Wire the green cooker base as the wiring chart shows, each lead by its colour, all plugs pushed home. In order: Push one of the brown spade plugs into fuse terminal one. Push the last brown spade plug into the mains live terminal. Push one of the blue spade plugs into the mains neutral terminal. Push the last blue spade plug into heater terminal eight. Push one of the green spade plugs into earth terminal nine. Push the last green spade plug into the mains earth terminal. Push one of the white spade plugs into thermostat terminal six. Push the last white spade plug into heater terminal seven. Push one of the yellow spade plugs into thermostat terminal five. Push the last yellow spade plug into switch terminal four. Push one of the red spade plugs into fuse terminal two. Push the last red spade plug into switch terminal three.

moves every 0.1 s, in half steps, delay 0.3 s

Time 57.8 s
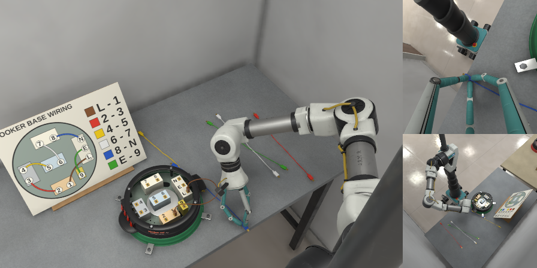C550 R539779392524587457457549575008t500490700i509505700m491505699e604682415

R516504475503500501500
R517508472506500503500m498501501
R518510471515500510500
R521514468522500515500e549484486
R519516469529500518500m498503502e555486483
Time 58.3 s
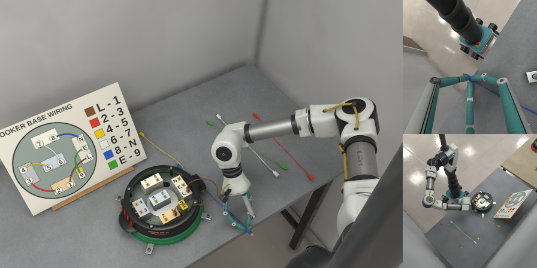C550 R542779388526587459453549574007t500490700i509505699m491505699e605682415

R517518470532500521500i501503501m499502501e554486481
R515520473535500522500i500503500e555492480
R512522477536500523500m501501500
R511522478536500523500i499501500m501500499
R510524481536500523500m502499499
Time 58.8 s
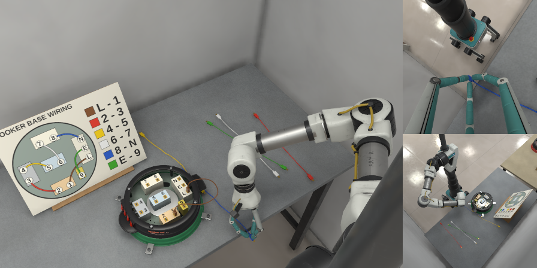C550 R545783383516596475449530581010t500490700i511506700m489506701e613679412

R506524483536500523500i499500500
R504522486533500523500i498500500
R499510494523500517500i498499499
R497500499m501499499
R497496502i498499499m502499499
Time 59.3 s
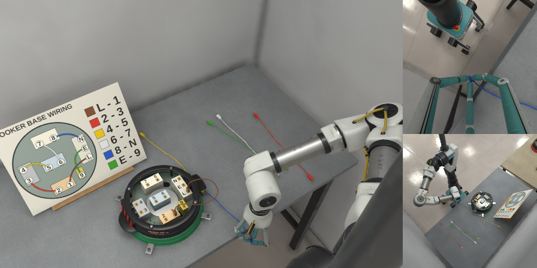C550 R546789382500600501446499584010t500490700i510507700m490506700e622680409

hold
R497496499i500499500m500500501
Rt500502499i498498499m501499499
Rt500506498i493495497m506496497
Rt500506498m507496497
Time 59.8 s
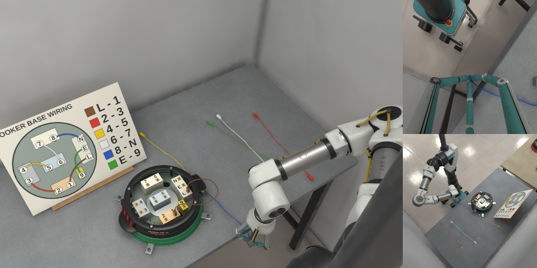C550 R546789382494599508446490584007t500490700i509506700m491505699e624681408

Rt500499500i499500500m501500500
Rt500502499i495498498m506498498
Rm506498498
hold
hold
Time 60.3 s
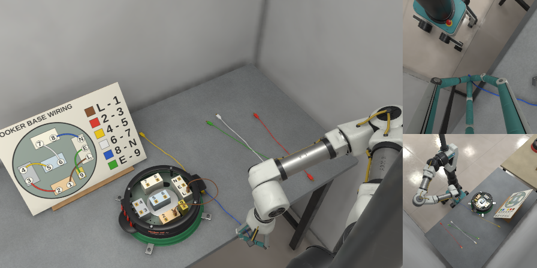C550 R546789382494599508446490584002t500493698i507503699m493503698e624681408

hold
R503490496
R505480497502496499500
R509462500502494499500
R513448502500490500500
R517436506500488500500
R524430507500486500500
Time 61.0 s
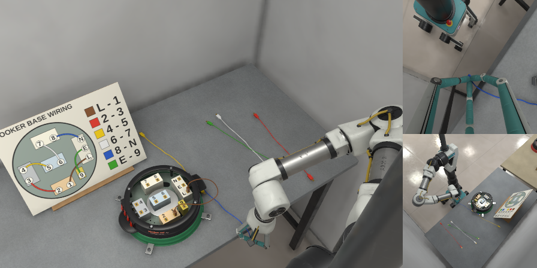C550 R546789382494599508446490584001t500494698i507503698m493503698e625680407

R531430515500486500500
R536432523500486500500
R546436536500486500500m504498499
R553438546500486500500
R559440552499486498500
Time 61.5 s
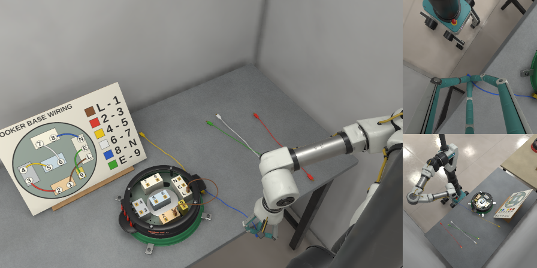C550 R549777384493599508440489579001t500494698i507503698m494503698e635675401

R556440551501486497500
R550436552502490499500t500501500i497499499m502499499
R538430552502494499500
R521422550500500500500
R504416548500504500500
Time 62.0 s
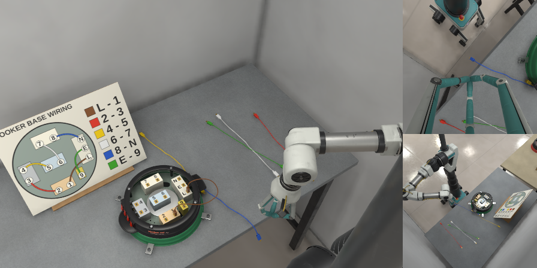C550 R561763393492599507432490572000t500494698i506503698m495503698e653675386

R490408547500510500500
R482404546502512499500
R477404545501516497500
R474410544502520499500
R467420544503532498500e463462537
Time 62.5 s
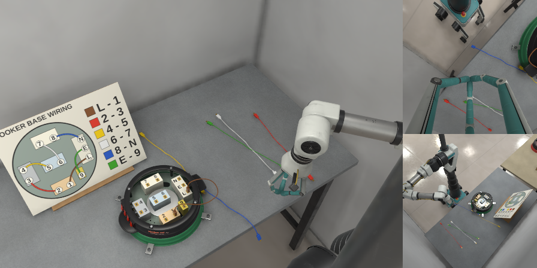C550 R565748404492599507431489572000t500494698i506503698m494503698e657674381

R458430544506544499500e456456541
R450442542511558499500
R443452541512566498500
R438456541513574499500
R436458541513576499500
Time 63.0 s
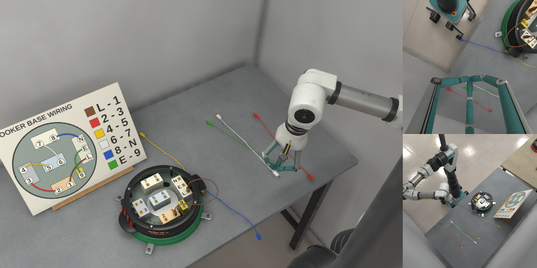C550 R560730415494599510445489583000t500494698i506503698m494503698e650667389

R436462538513574499500
R442464535513568499500e423456538
R454472528511556499500e438464528
R466478521509542500500
R481486511
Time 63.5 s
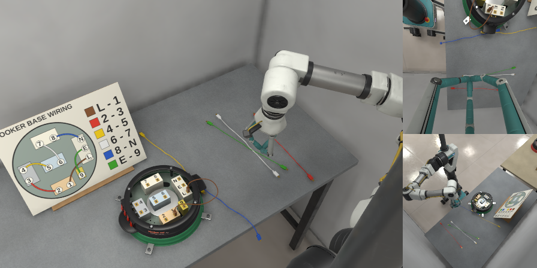C550 R548721424503598519492482598000t500494698i506503698m494503698e633657401

hold
hold
hold
hold
R496510497493504504500t500501500i498499500
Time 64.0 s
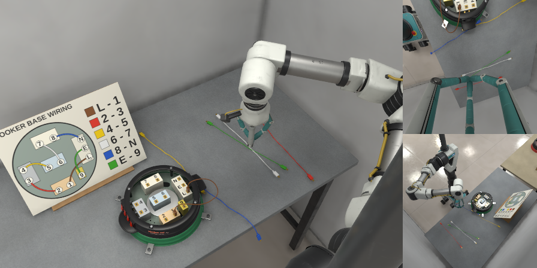C550 R542717429510597522520476595000t500494698i506503698m494503698e623652405

R492528498482506508500t500499500i500500501m500500501
R483556498465512515500t500497501i502501501m498502501
R477582499448516522500t500496501i503502501m497502501
R472602499438520528500
R471614498431522532500e505580509
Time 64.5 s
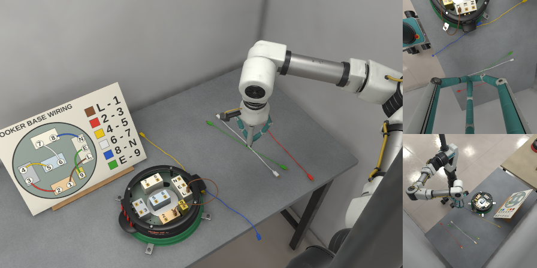C550 R541720429507598516522482596001t500493698i506504699m494503699e623653405

R471620498429522533500e500580509
R469622497431522532500
R467616493439520530500
R465606487447518525500
R463590479461514520500
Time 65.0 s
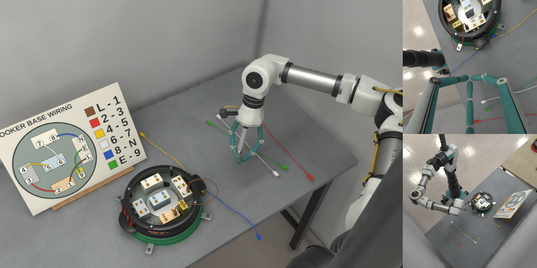C550 R534742426487595471534532588008t500490699i509505700m491505699e624666408

R464576472471510514500
R462568469479508512500
R461564467482508508500
R461562467483506507500e473544506
R463558470483506507500e472544504
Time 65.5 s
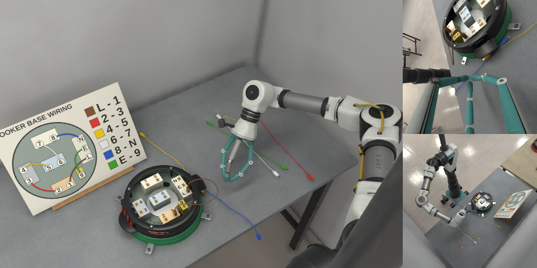C550 R526761421470577444535564569008t500490699i509505700m491505699e618682410

R470546475488504507500e479536503
R478534480491504505500e484530500
R486528483e490522499
R489526485e491518500
R493526488e493516499
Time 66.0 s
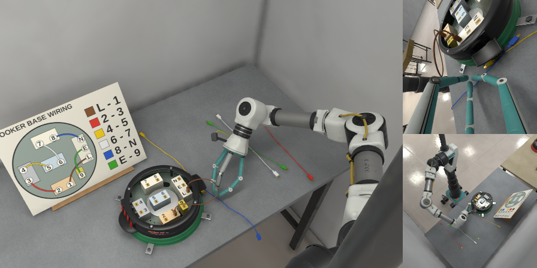C550 R518773415464568437534573559008t500490699i509505700m491505699e613691411

R496522493e493514499
R498514497e495512498
R500508500e496508500
R506504506e497506499
R513500516e497502502
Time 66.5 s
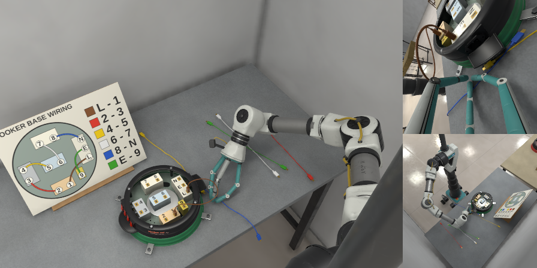C550 R516778413463567436534574558008t500490699i509505700m491505699e611695411

R521500525
R527500533
R530498538500500500500
R531498540
R531498540i500502500m500502500
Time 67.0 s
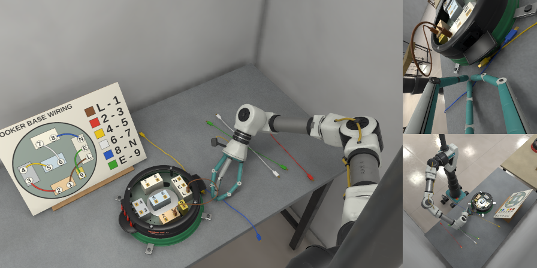C550 R518779416462567436534574558007t500490699i509504699m491504699e611695411

R531498540
R531498540i501503501m500502501
R531498540i501503501m500503501
R531498540
R532498541m499503501
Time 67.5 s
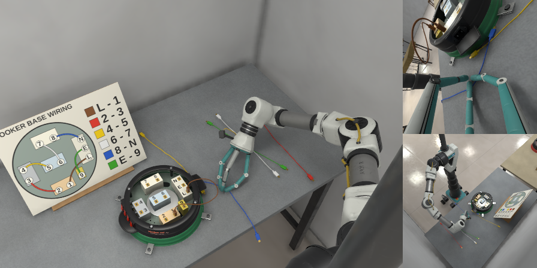C550 R525779425462567436534574558006t500490699i508504699m492504699e610696411

R532498541
R532498541i501503501
R531498540
R529498539i501504501m500504500
Rm500504500
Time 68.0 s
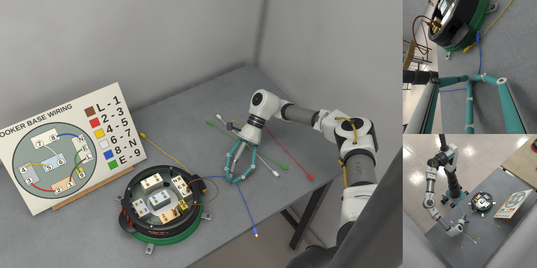C550 R532779434462567436534575557007t500490699i509504699m491504700e608697412

R506494510m501505500
R499484498m503505500
R498472497i502504501
R498458497i502502500m503503499
R498452497i500498499m501498499e508474502
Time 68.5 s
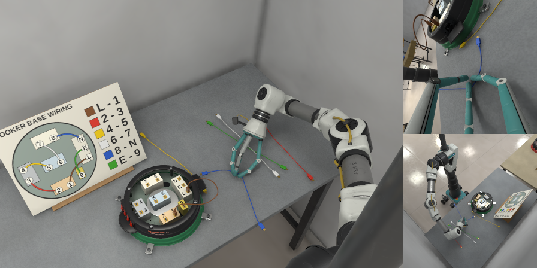C550 R536779440462567436534575557009t500490699i508505700m488505700e605698412

R498462497m500497499
R498476497m499497500
Ri499499500
hold
hold
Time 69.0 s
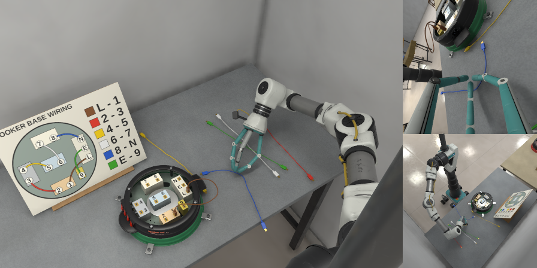C550 R536772440462567436534574558009t500490699i510506699m491506699e607694412

hold
hold
hold
hold
hold
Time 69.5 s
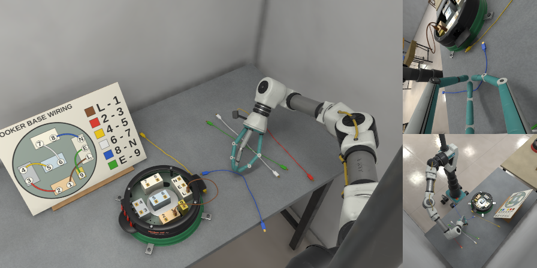C550 R536771440462567436534574558008t500490699i509506699m491505699e607693413

hold
R495498496502508499500
R489498497504516495500
R477498497506534490500
R464496497510550485500
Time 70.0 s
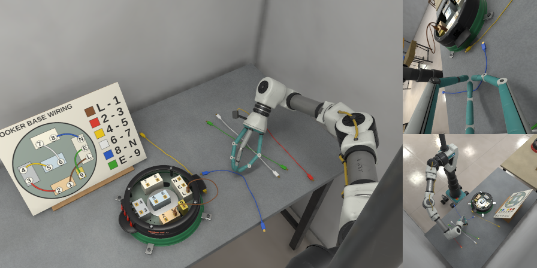C550 R536771440462567436534574558008t500490699i509506699m491505699e607693413

R456496495513562482500
R451496495514568481500
R449496494514570481500
R447496495514570481500
R447496495514570481500e527462492
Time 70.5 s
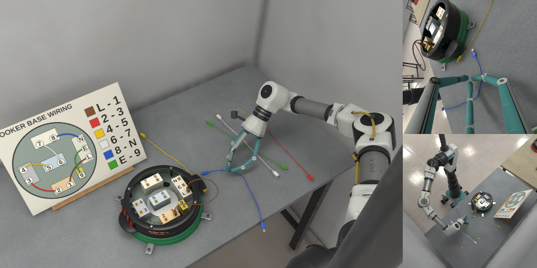C550 R529772441453574453557567548008t500490699i509506699m491505699e617690410

R447496495513568482500
R456496495511554487500
R468498495507538492500
R478510494504522495500
R483524494
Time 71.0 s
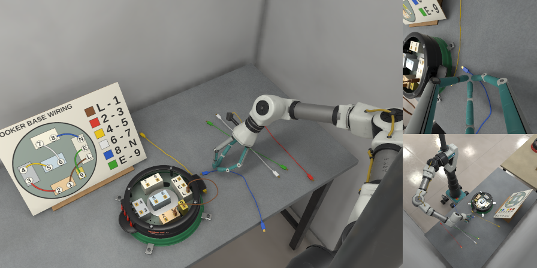C550 R518773443449585486583553520008t500490699i509506699m491505699e626682407

R487530493
R493528495
R498520497
R501512497
R498504501500504500500
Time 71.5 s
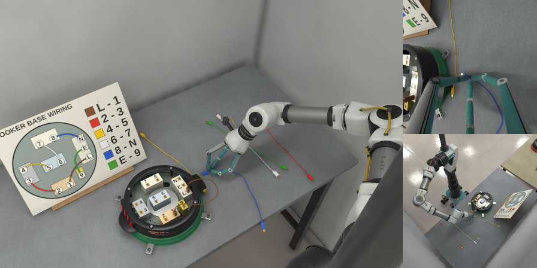C550 R514777443450587494586550510008t500490699i509506699m491505699e624680408

R499502503500512500500
R498500508500520500500
R498500513500528500500i502501501
R498500517500536500500
R499500519500542500500i503501501m501502501
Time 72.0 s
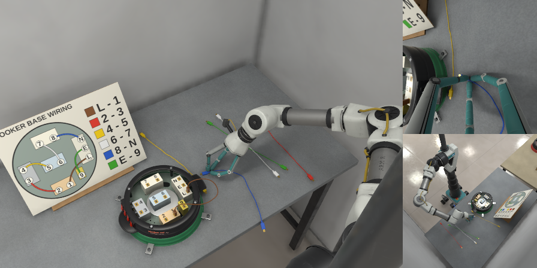C550 R514779443450586496586550506006t500490699i507504699m491504699e623682408

R502500520502544499500e495476503
R502500520502544499500i503502502m501503501e491472505
R506500519500544500500
R509500520500546500500i503503501e495482503
R512502521499548498500i503503501m500504501e497488502
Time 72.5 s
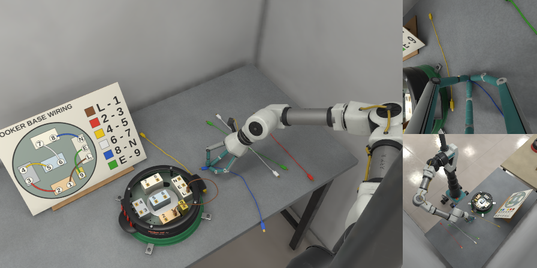C550 R514779448450586509585550483006t500490699i508504699m491503699e623679408

R512502521501548497500e487492505
R512500521501548497500e485490506
R513502520501546497500i503503501e483488507
R514502522499546498500e483492507
R517502522499548498500m500504500e483494507
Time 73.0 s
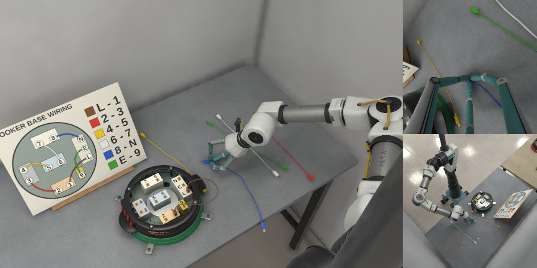C550 R516779454456586525575550457007t500490699i509504699m491504700e622674409

R517502522502548499500e482496508
R516502525502546499500e475496509
R516502528502546499500i502503502
R516500532501546497500i503503502
R513502536499546498500m500503501
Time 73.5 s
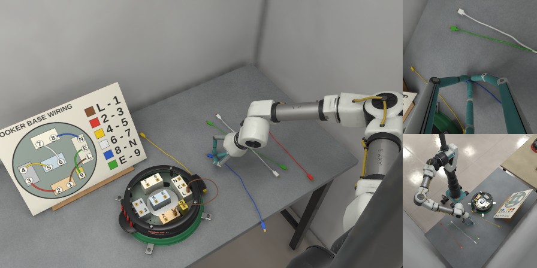C550 R519779460466586537557550435008t500490699i509505699m491505699e618672410

R510502543499542498500
R502502545501530497500
R496504546501520497500m500501501
R487504551
R483506555502502499500m500496502
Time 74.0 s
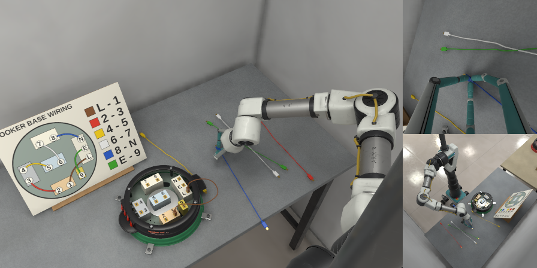C550 R522779467479587545534550420009t500490699i509506700m491508699e613671413

R479508557i498499499m500494501e466512510
R481506545i497500500m501497501e470508508
R483504535500498500500
R488502523500498500500i499501501
R495500507i500502501m498501501
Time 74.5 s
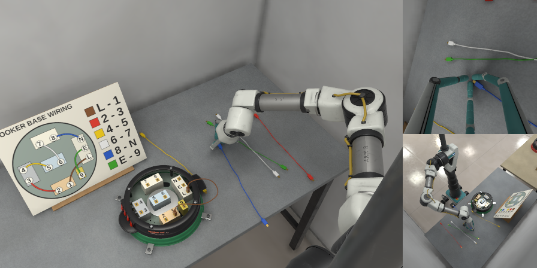C550 R520779478482587546531550419008t500490699i510505700m492505700e606673415

R500498496i501502501m498502500
R502488492m497502500
R502472492
R501450493
R500436496i501500500m501500500
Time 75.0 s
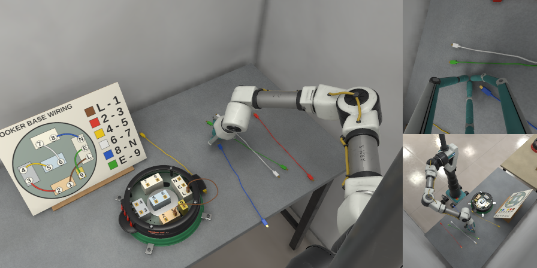C550 R518779481482587546531550419006t500490699i508504699m492504700e603673415

R498448497i500499499
hold
hold
hold
hold
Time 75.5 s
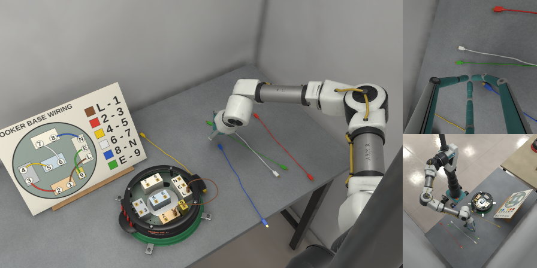C550 R518770481482587546531550419008t500490699i509505700m491505700e606670414

R505496488500490500500
R510498481500478500500
R519498464500458500500e561508482
R527500450500442500500e581512473
R533500440500428500500e591516465
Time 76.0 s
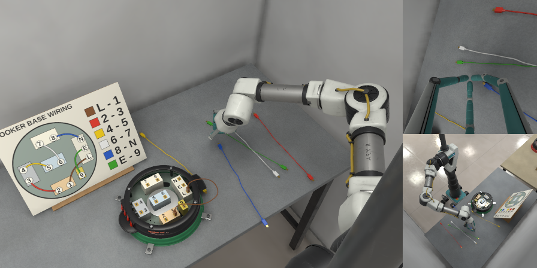C550 R518770480481587546534550420008t500490699i509505699m491505700e606669414

R536498437501420502500e597528460
R536500434501418502500e589534459
R536502434501416502500e577540462
R533500436501416502500
R533498436501414502500
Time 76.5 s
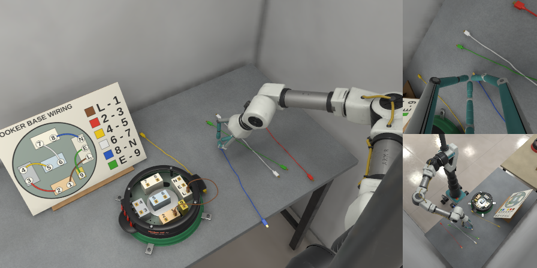C550 R523770469463587533565549442008t500490699i509505699m491505700e622671409

R532498434501414502500
R530500435501414502500
R527500434498414501500
R527500434498414501500
R527500434500414500500e488510507
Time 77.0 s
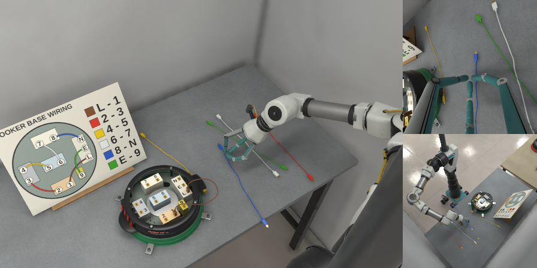C550 R530771454451587507586550489008t500490699i509505699m491505700e635678402

R525500433501414502500e483506510
R525498433501416502500e475504516
R525500433500416500500
R525500433499416498500
R524500432499414498500
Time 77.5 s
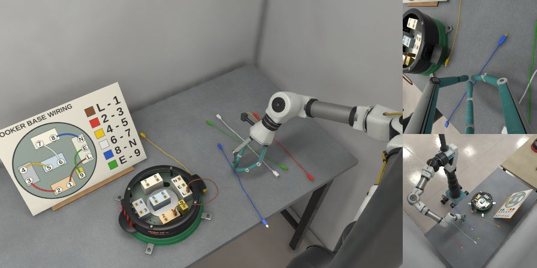C550 R536771439456587477577550540008t500490699i509505699m491505700e635681402

R524500432499416498500
R523500430500416500500
R523500430500416500500e464498518
R522500428500416500500e461496520
R522500428499416498500e461492520
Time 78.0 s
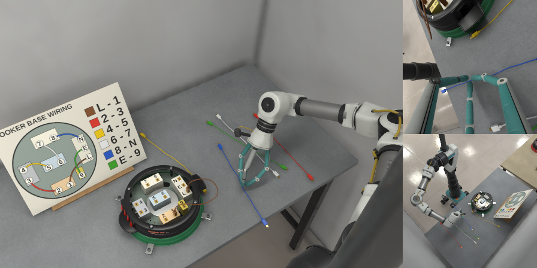C550 R542772424477587456540550577008t500490699i509505699m491505700e629682405

R521502427499416498500
R520500429499418498500
R519500432499424498500
R517498445500438500500
R512498456500454500500
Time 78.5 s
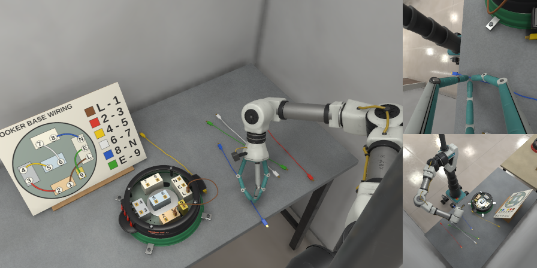C550 R549773409506587451489550586008t500490699i509505699m491505700e622680409

R507498476500474500500
hold
hold
hold
R502512492
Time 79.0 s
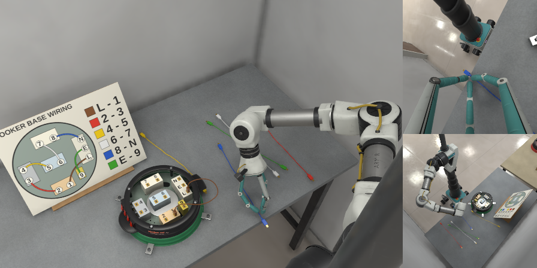C550 R553773401523587456459550577008t500490699i509505699m491505700e617680411

R505524488
R506532485
R507528487
R504520491
R502514495500498500500
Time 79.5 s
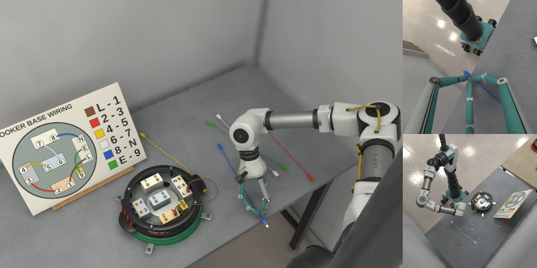C550 R553776399524587456459550576008t500490699i509505699m491505700e617681411

R502506495500492500500
R501502490500486500500e489496504
R506500483500486500500
R509500479m499502500
R514502476504496503500i501501501
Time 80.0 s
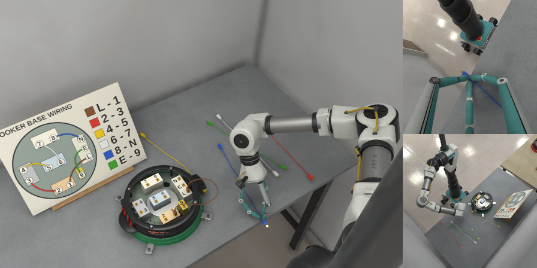C550 R554779398525587456457550575007t500490699i509504699m492504699e617683411

R516504475507500505500
R518508471517500509500m498502501
R517510470524500514500i501502501
R517512470530500517500
R517514472532500521500
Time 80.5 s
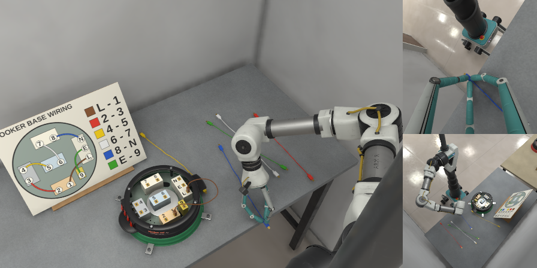C550 R556780395525588460453547574006t500490699i508504699m492504699e618682410

R515518473533500523500m500499500
R512522477536500523500i500499500
R511522478536500523500
R509522479536500523500
R506522483536500523500
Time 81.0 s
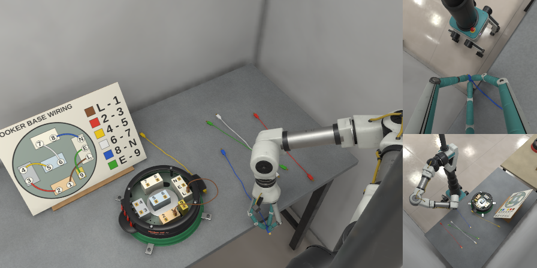C550 R559784391513597480448524582008t500490699i509506700m491506699e631680404

R506520485533500523500
R501510493523500517500
R497502499
R495496503
hold
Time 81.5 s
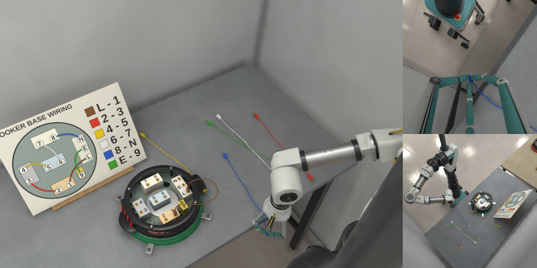C550 R560789390497600505446494584008t500490699i509505700m491505699e642681396

hold
Rt500502500i498499500m502499500
Rt500503499i494497498m505498498
Rt500502500i498499500m502499500
Rt500503499i495497498m505498498
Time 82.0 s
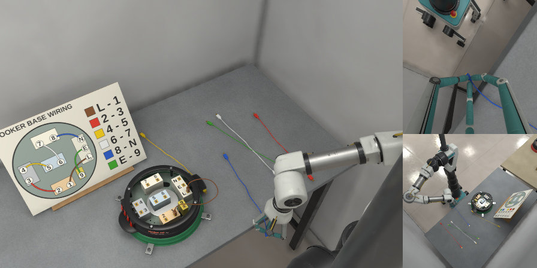C550 R559789390494599508447490584008t500490699i509505700m491505699e644681394

Rt500504499i493496497m507497498
Rt500505498i492496497
Rm507497498
Rt500503499
hold
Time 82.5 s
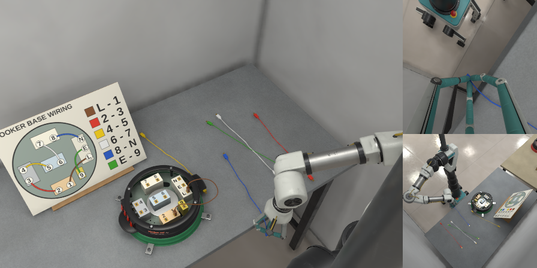C550 R559789390494599508447490584002t500493699i507503699m493503699e644681394

hold
R498488497i494498498m506498498
R500476496m505498498
R502456495t500502499
R502438495i495498498
